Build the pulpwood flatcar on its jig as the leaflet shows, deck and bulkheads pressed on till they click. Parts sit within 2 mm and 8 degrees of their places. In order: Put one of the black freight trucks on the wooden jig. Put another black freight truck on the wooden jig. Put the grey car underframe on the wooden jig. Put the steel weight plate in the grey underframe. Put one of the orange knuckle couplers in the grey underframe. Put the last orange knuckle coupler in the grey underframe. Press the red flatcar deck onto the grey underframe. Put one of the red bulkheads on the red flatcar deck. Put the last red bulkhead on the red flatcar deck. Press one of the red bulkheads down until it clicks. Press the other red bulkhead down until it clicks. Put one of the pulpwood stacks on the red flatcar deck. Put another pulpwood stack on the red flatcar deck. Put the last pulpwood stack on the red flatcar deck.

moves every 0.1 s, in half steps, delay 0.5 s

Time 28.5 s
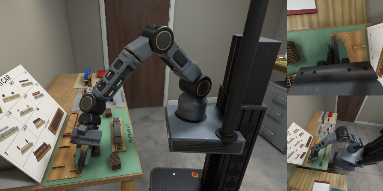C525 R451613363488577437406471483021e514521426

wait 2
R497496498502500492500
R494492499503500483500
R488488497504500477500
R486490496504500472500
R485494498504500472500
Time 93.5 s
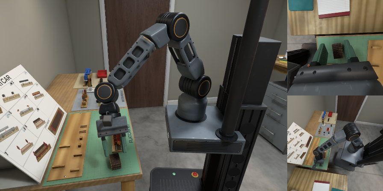C525 R480604363518582446405501469046e526511427

R500512500
R499526502
R497530501
R497526501
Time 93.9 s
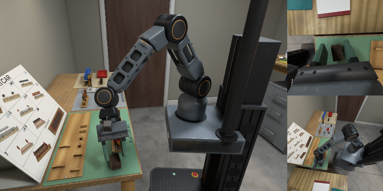C525 R480606363518582446405500469046e525512427

R500514500
hold
hold
R500500500500500500475
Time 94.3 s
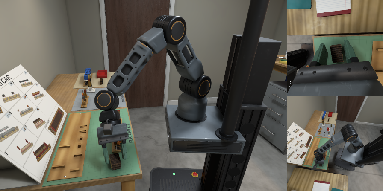C525 R480610363518582446405500469046e524513426

hold
hold
hold
hold
hold
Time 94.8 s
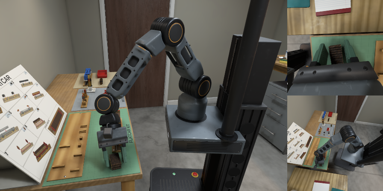C525 R480612363518582446405500469046e523514425

hold
hold
R500482500
R500462504
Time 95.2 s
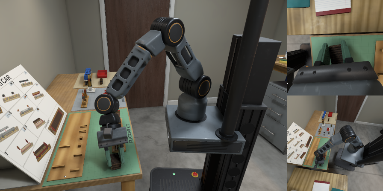C525 R480612363518582446405500469031e522514425

R498436515
R496422530
R496426555500504500500
R494444575500508500500
R492464590498508499500
R491480596500508500500
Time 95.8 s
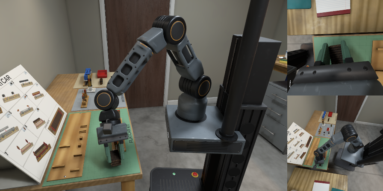C525 R480607363518582446405500469031e524513426

R489492600500510500500
R490500598500510500500
R490510589501508498500
R492518574503506499500
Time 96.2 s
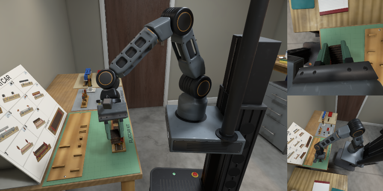C525 R479593376515582445404500473031e532506435

R495524548
R499526525
R499518509500500500500
hold
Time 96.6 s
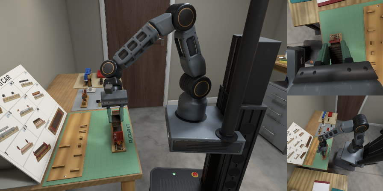C525 R477592398512582443402500480031e537502445

hold
hold
R498508499
R498518499
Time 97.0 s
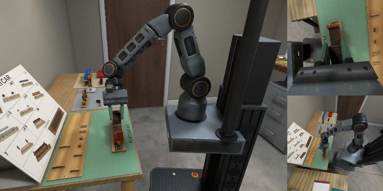C525 R476596405511582444402501481031e535503446

R500524500
R500526500
R499522502
R500520500502500501510
hold
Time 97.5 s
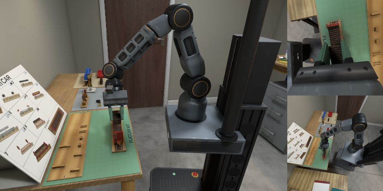C525 R476598405511582444402500481031e534503446

R500504500
hold
R500502500
hold
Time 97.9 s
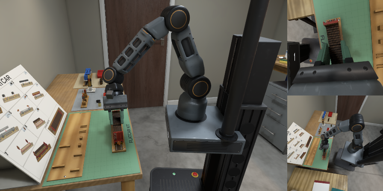C525 R476602405511582444402500481031e531504446

hold
hold
R498500499
R496500500
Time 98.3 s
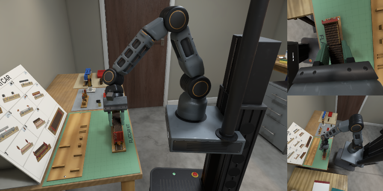C525 R476604405511582444402500481041e530505446

R496502500
R496500500
R497498501
R498494503
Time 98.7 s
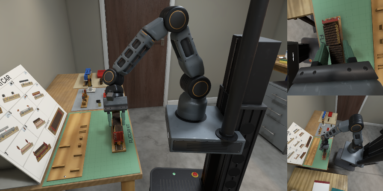C525 R476604405511582444402500481041e530505446

R502488508
R503486511
hold
R501498503
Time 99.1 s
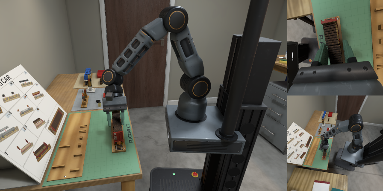C525 R475603405511582444402500481041e530505445

hold
hold
R501484503
R500464504500500500539
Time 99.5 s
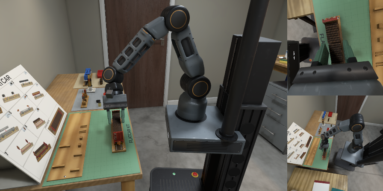C525 R475601406511582444402500481041e532504446

R498442515
R495426525
R493418535
R493418540
R492426537
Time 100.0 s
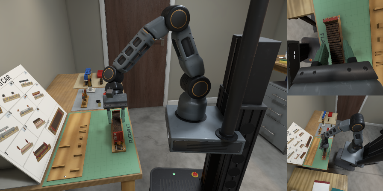C525 R475600407511582444402500481041e532504447

R494438531
R496456523
R498472515
R499486506
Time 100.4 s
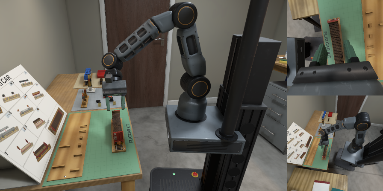C525 R474586411510582444402500482052e540501449

hold
hold
hold
hold
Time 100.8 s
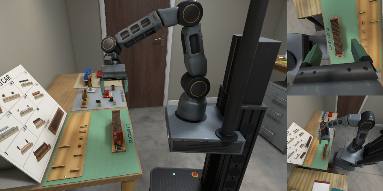C525 R473572418510582444402500481080e546499451

hold
hold
hold
hold
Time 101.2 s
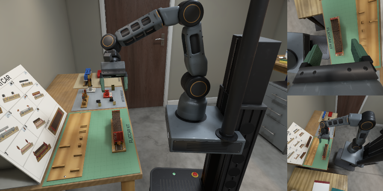C525 R473571419511582444402500481080e546499451

hold
hold
hold
hold
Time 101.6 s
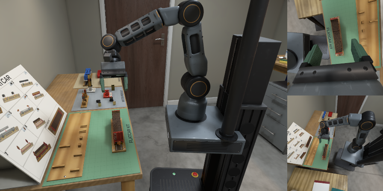C525 R473571419511582444402500481080e546499451

hold
hold
hold
hold
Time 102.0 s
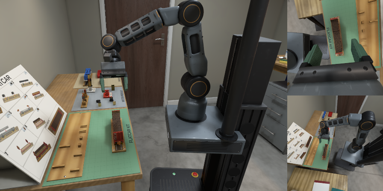C525 R473571419511582444402500481080e546499451

done
